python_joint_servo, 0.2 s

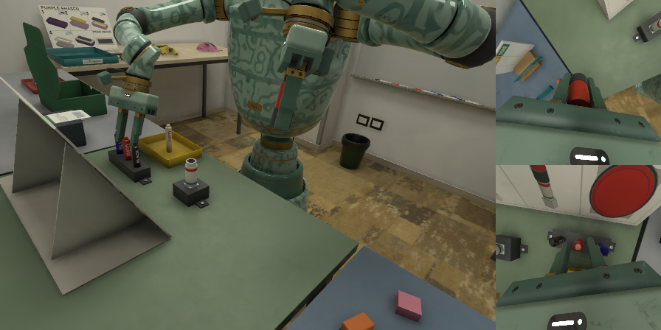R joints 83 26 -90 95 -147 84 30, 558 -67 85, 35 12 -93, 35 -94 1, 33. L joints 93 66 -71 109 -142 113 132, 526 361 265, 33 9 -94, -73 -60 -31, 30. Torso joints 284. Base. Camera 883 601 420, -67 -56 -48, -67 73 9
right.servo_j([1.447, 0.450, -1.577, 1.656, -2.573, 1.462, 0.515])
right.gripper.move(0.033)
left.servo_j([1.629, 1.147, -1.244, 1.909, -2.474, 1.965, 2.311])
left.gripper.move(0.030)
torso.move(0.284)
base.move(0.000, 0.000, 0.000)

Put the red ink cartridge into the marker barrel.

right.servo_j([1.439, 0.447, -1.578, 1.650, -2.580, 1.453, 0.518])
left.gripper.move(0.000)
